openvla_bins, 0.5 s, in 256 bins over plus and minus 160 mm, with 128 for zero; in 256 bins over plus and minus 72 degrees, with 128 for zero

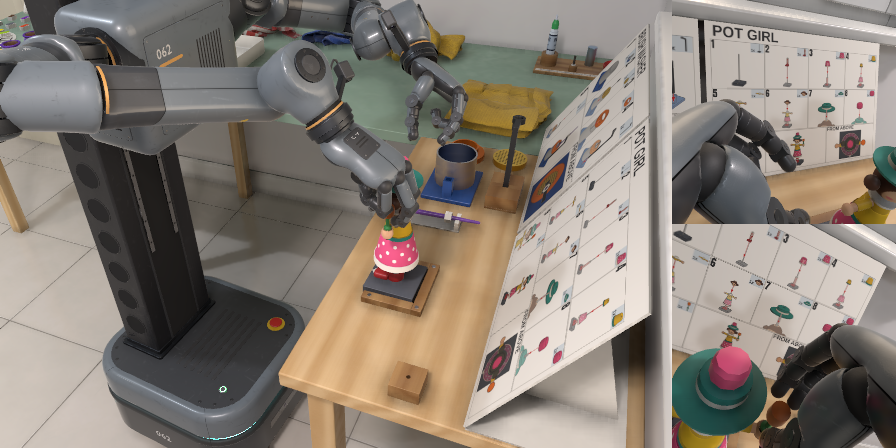R 71 -23 837, 15 71 69, 79 34 -51, 27, tips 17 25 123, 26 69 125, 6 69 125, -13 41 61. L 152 -144 971, -30 95 -13, -90 -24 36, 19, tips 17 -21 123, 26 -71 125, 6 -43 75, -13 -40 67. Base. Camera 680, -3 -80 -60

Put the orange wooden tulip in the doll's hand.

114 115 95 128 128 128 85 128 125 128 128 130 128 128 130 128 128 127 132 128 128 128 128 128 128 53 128 128 128 128 128 128 128 128 128 128 128 128 128 128 128
